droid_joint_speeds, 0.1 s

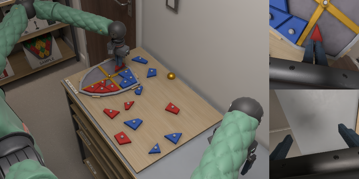R joints -7 114 13 108 114 -87 22, 622 -581 272, 0 0 -100, 0 100 0, 110. L joints 97 50 -98 109 -87 86 -102, 740 223 61, 0 0 -100, -32 95 0, 6. Torso joints 517. Base. Camera 82 -834 1084, 42 58 -70, 81 -59 -1

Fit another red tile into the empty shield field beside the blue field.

[0.00, 0.00, 0.00, 0.00, 0.00, 0.00, 0.00, 0.00, -0.04, 0.00, -0.01, 0.00, -0.04, -0.03, 0.00, 1.00, 0.000, 0.000, 0.000, 0.00]
